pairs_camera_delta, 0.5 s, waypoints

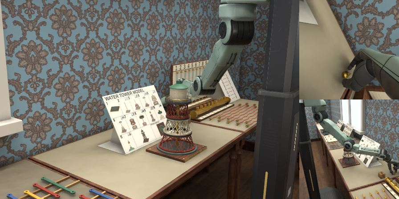R 113 106 2091, 11 85 52, -94 -8 33, 21, tips 19 28 149, 20 85 150, 8 52 90, -13 48 80. Base. Camera 1348, 1 -98 -22

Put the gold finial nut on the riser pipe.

position x=+1 y=+9 z=+1 rotation rx=+0.1 ry=-0.1 rz=+0.1 grip=-3 thumb thumb_x=+0 thumb_y=+3 thumb_z=+0 index index_x=+0 index_y=-4 index_z=+0 middle middle_x=+0 middle_y=+1 middle_z=+0 ring ring_x=+0 ring_y=+0 ring_z=+0 | base forward=+0 left=+0 turn_left=+0.0
